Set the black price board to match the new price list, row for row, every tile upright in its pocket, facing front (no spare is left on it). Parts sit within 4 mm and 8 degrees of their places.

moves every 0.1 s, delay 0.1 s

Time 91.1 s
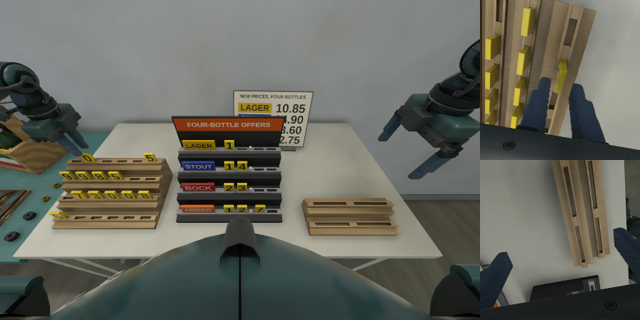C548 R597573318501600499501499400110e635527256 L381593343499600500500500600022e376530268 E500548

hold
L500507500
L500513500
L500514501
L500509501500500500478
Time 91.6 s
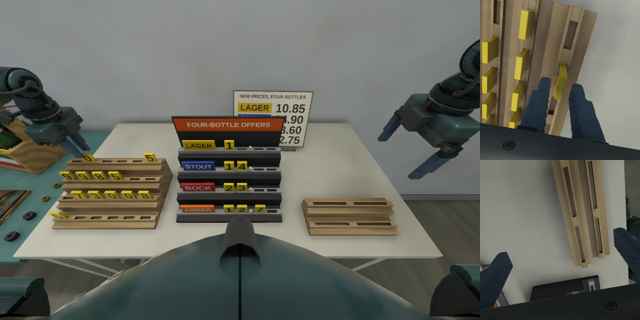C548 R596573318501600499501499400110e635527256 L380596343499600500500500600022e376531269 E500548

L500505500
hold
L500501500
hold
L500497500
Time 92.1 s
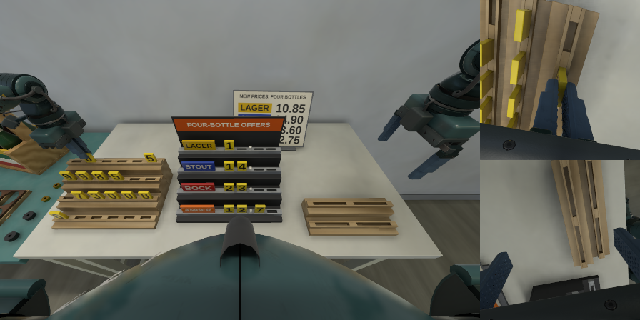C548 R596573318501600499501499400110e635527256 L380598343499600500500500600007e376532269 E500548

L500492500
L500480500
L503470500e500489498
L519470500e502486502
L537474501e504489506
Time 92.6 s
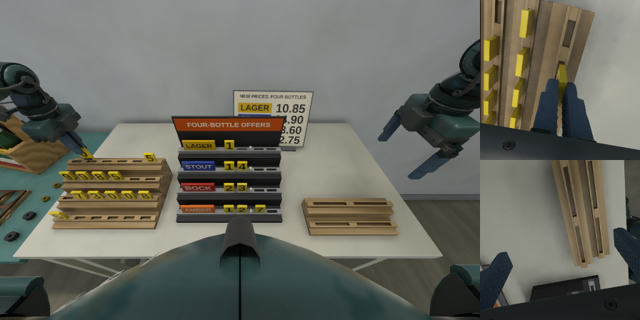C548 R596574318501600499501499400110e635527256 L381591343499600500500500600007e376530268 E500548

L549482502e506493510
L553487503e508493513
L554490502e510492516
L554491502
L554491503
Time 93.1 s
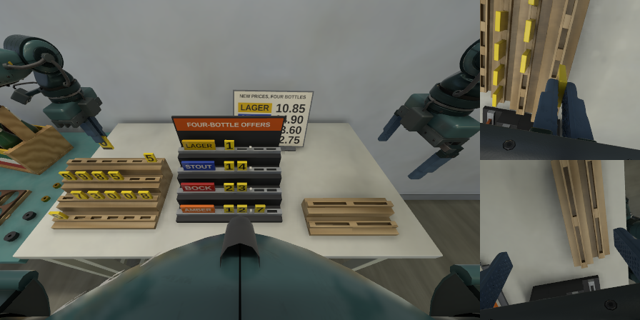C548 R597573318501600499501499400110e635527256 L405581344499600500500500600007e380524274 E500548

L554492503
L554492502
L554492502e522488523
L554491502
L554490502
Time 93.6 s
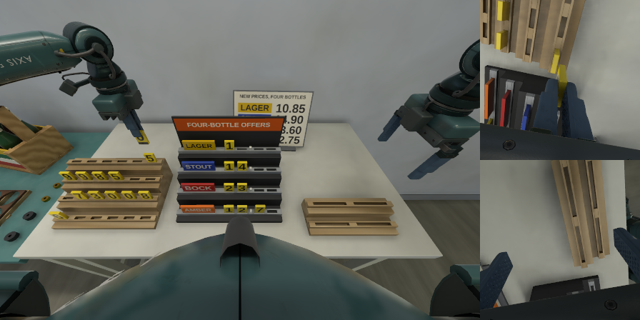C548 R596573318501600499501499400110e635527256 L434577346499600500500500600007e389520285 E500548

L554491502
L553491503500500499500
L553491503
L554491502
L554492502e540491519
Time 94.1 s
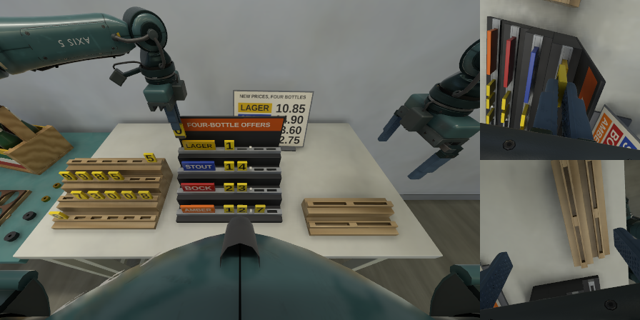C548 R596573318501600499501499400110e635527256 L459572347499600500500500600007e405516298 E500548

L554491502e542491517
L554491502e544493515
L553494503e545497513
L550505503e543503511
L546518502e540509510
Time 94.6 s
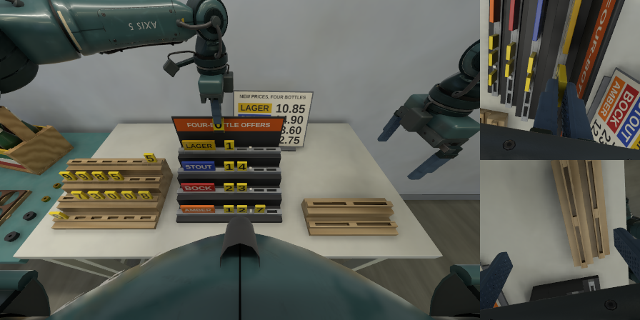C548 R596574318501600499501499400110e635527256 L490568348499600500500500600007e428512307 E500548

L530533501
L514539501
L503534501
L500521500
L500510500
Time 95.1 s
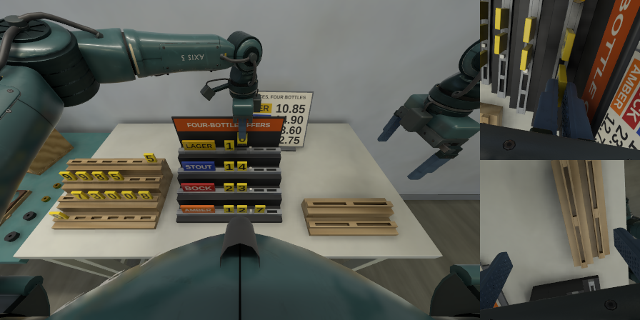C548 R597574318501600499501499400110e635527256 L504583349499600500500500600007e440520311 E500548

hold
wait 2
L499500500
L499501500
L499506500
L500510500
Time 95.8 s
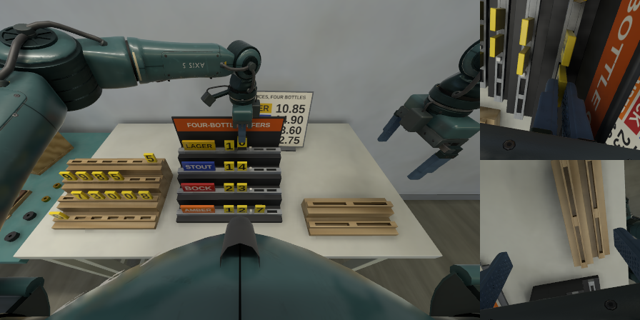C548 R596574318501600499501499400110e635527256 L504585349499600500500500600007e440521311 E500548

L500510500
L501507500
L500504500
L500501500
hold
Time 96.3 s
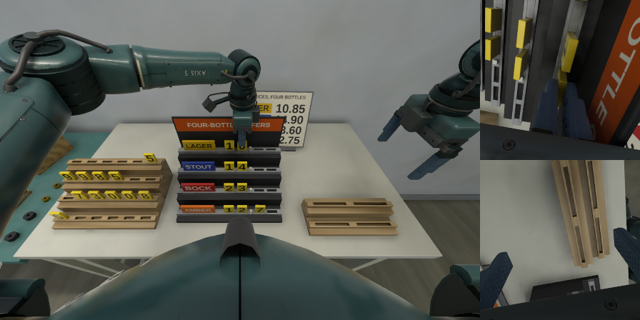C548 R596574318501600499501499400110e635527256 L504589349499600500500500600007e440523311 E500548

hold
L500500500500500500510
L500500500500500500509
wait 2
L500498500
L500494500
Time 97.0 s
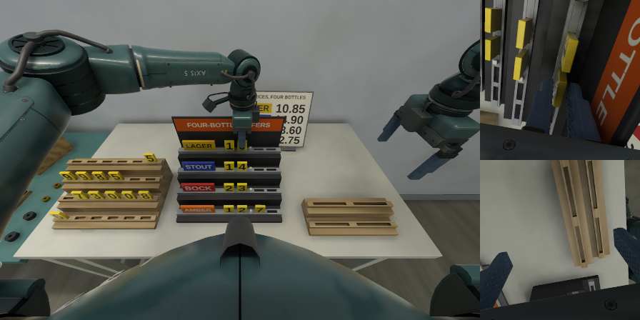C548 R596574318501600499501499400110e635527256 L504589349499600500500500600016e440523311 E500548

L497485499
L492475497
L479475493
L462485488
L450498484
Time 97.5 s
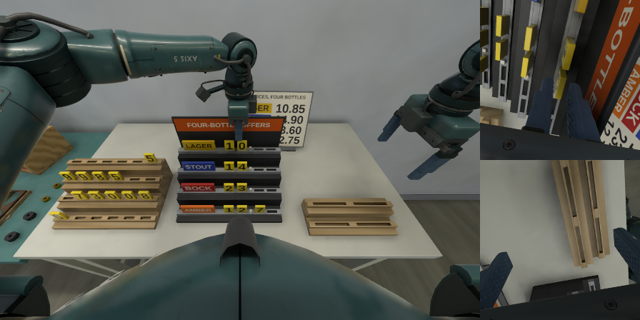C548 R596574318501600499501499400110e635527256 L500581348499600501500499600016e435519310 E500548

L447507483e448498483
L447512483e451502481
L447513483e453504478
L447513482e454506475
L447513482e457507472
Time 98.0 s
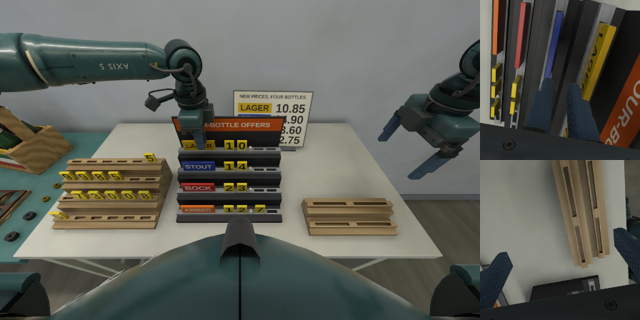C548 R596574318501600499501499400110e635527256 L473583339500600500500500600016e409518301 E500548

L448513483
L448512483
L447512483500500501506
L446513483
L447513483
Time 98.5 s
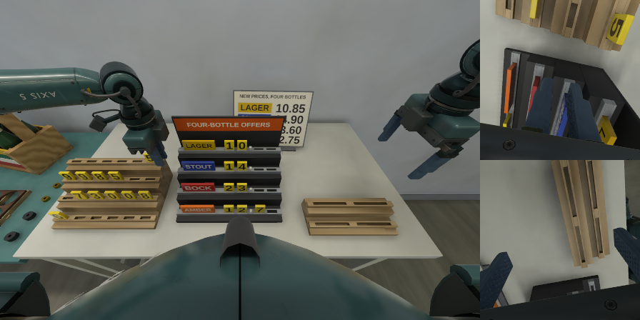C548 R596573318501600499501499400110e635527256 L448589330500600500500500600017e387523283 E500548

L447513483
L447512483e477511456
L447512483e481510456
L447512483
L447512483
